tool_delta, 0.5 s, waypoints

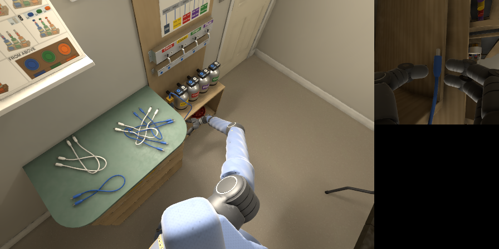R 22 1526 783, -90 38 -23, 25 0 -97, 28, tips 0 -26 159, 15 25 160, -15 25 160. Base. Camera 1950, 4 88 48, 100 -5 0

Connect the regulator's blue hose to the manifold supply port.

R498501516500500500490t500506499i500495499m500495500 B500500500
